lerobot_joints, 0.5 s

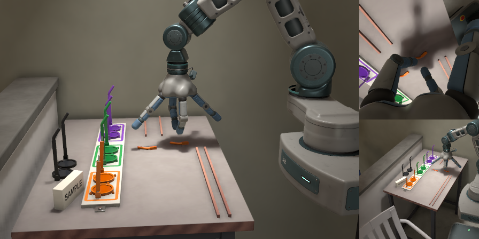R joints 97 -72 21 112 0 47 -118, 368 -316 58, 0 0 -100, -7 100 0, 18, tips 0 -18 157, 124 0 138, 0 19 158, -124 0 138. Torso joints 546. Base. Camera 658 936 494, -22 -93 -31, -97 23 0
{"j1.pos": 96.5, "j2.pos": -71.7, "j3.pos": 20.9, "j4.pos": 112.5, "j5.pos": -0.2, "j6.pos": 46.6, "j7.pos": -118.5, "grip.pos": 11, "thumb_x.pos": 0.0, "thumb_y.pos": -18.4, "thumb_z.pos": 157.3, "index_x.pos": 123.9, "index_y.pos": 0.0, "index_z.pos": 138.3, "middle_x.pos": 0.0, "middle_y.pos": 18.6, "middle_z.pos": 157.6, "ring_x.pos": -124.0, "ring_y.pos": 0.0, "ring_z.pos": 138.2, "t1.pos": 546.1, "forward.pos": 0.0, "left.pos": 0.0, "turn_left.pos": 0.0}

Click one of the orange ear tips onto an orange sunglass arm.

{"j1.pos": 97.9, "j2.pos": -72.1, "j3.pos": 23.2, "j4.pos": 115.7, "j5.pos": -0.1, "j6.pos": 41.0, "j7.pos": -118.9, "grip.pos": 11, "thumb_x.pos": 0.0, "thumb_y.pos": -18.5, "thumb_z.pos": 157.4, "index_x.pos": 123.9, "index_y.pos": 0.0, "index_z.pos": 137.8, "middle_x.pos": 0.0, "middle_y.pos": 18.0, "middle_z.pos": 157.6, "ring_x.pos": -123.9, "ring_y.pos": 0.0, "ring_z.pos": 138.5, "t1.pos": 546.1, "forward.pos": 0.0, "left.pos": 0.0, "turn_left.pos": 0.0}
